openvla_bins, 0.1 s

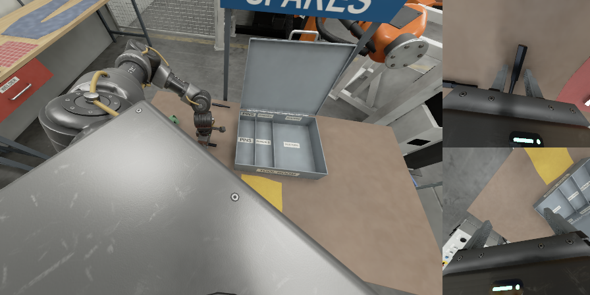R 445 100 223, 0 47 88, -74 -59 32, 110. L -78 -22 833, 0 47 88, -21 86 -46, 34. Base. Head 42 62. Camera 1560, 0 -47 -88

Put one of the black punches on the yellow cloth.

128 128 128 128 128 128 255 128 128 128 128 128 128 80 128 128 128 128 128
